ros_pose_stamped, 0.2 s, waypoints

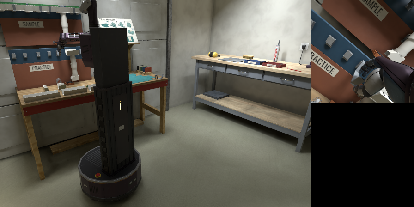R 727 -88 1076, 33 -5 -94, 90 -27 33, 31, tips 13 18 104, 20 61 105, 5 61 105, -8 35 53, -18 34 48. Base. Camera -1166 893 1301, 57 -74 -36, -79 -61 1
pose: {position: {x: 0.7273, y: -0.0877, z: 1.0763}, orientation: {x: 0.788, y: 0.591, z: 0.120, w: 0.121}}
gripper: {position: 0.0308}
thumb: {thumb_x: 0.0127, thumb_y: 0.0179, thumb_z: 0.1041}
index: {index_x: 0.0199, index_y: 0.0613, index_z: 0.1050}
middle: {middle_x: 0.0048, middle_y: 0.0613, middle_z: 0.1050}
ring: {ring_x: -0.0083, ring_y: 0.0352, ring_z: 0.0530}
little: {little_x: -0.0185, little_y: 0.0341, little_z: 0.0477}
base: {forward: 0.0000, left: 0.0000, turn_left: 0.000}

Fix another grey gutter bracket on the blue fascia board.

pose: {position: {x: 0.7108, y: -0.0873, z: 1.1068}, orientation: {x: 0.778, y: 0.604, z: 0.124, w: 0.120}}
gripper: {position: 0.0305}
thumb: {thumb_x: 0.0127, thumb_y: 0.0180, thumb_z: 0.1041}
index: {index_x: 0.0198, index_y: 0.0617, index_z: 0.1049}
middle: {middle_x: 0.0049, middle_y: 0.0610, middle_z: 0.1054}
ring: {ring_x: -0.0083, ring_y: 0.0350, ring_z: 0.0540}
little: {little_x: -0.0179, little_y: 0.0336, little_z: 0.0479}
base: {forward: 0.0000, left: -0.0002, turn_left: 0.000}
